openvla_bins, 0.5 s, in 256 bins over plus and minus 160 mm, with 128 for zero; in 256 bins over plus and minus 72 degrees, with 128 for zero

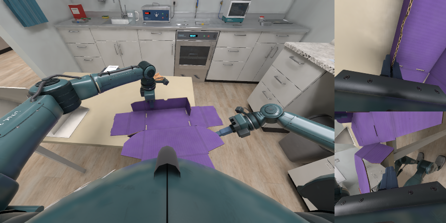R 225 104 510, -80 46 39, 59 49 64, 0. L -85 -36 634, 1 66 75, 11 75 -66, 3. Base. Head 0 49. Camera 1295, 0 -66 -75

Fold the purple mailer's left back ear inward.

99 108 152 125 137 119 0 128 128 128 128 128 128 0 128 128 128 128 128
